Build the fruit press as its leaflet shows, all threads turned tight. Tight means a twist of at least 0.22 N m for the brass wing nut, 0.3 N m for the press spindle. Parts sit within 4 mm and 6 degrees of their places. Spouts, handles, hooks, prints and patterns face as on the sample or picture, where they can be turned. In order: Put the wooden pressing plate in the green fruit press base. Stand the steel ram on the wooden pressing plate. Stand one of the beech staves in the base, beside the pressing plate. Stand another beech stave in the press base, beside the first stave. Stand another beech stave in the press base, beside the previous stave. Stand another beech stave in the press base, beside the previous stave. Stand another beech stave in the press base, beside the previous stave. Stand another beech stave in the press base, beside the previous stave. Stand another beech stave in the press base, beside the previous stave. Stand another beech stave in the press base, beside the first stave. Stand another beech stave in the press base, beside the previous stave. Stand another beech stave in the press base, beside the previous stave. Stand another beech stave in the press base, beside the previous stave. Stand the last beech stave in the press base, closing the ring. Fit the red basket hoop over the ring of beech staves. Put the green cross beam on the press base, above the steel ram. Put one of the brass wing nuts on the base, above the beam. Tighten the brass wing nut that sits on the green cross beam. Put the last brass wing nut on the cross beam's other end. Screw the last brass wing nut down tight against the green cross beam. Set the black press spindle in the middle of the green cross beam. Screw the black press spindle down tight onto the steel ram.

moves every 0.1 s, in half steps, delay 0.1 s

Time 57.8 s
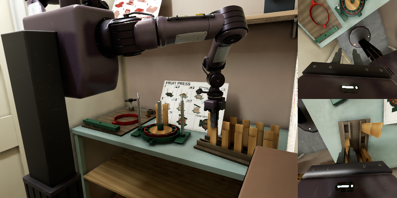C514 R573593479500600500571500571008e562487415 L447507516500600500532500405034e370435517

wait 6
R497500499
hold
R496500500
hold
hold
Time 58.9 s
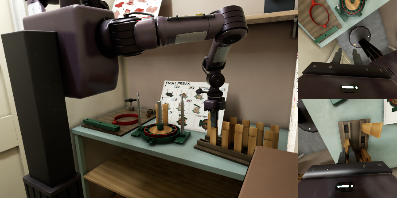C514 R573593480500600500571500571008e562487416 L447507516500600500532500405034e370435517

R497468499
R497436502
R492418510
R481418523
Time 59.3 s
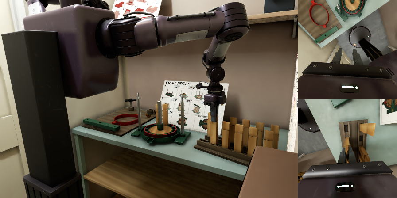C514 R572582481500600500571500571008e562483413 L447507516500600500532500405034e370435517

R470432551e494470545
R458450578e490470573
R455464592
R455474597500502500500
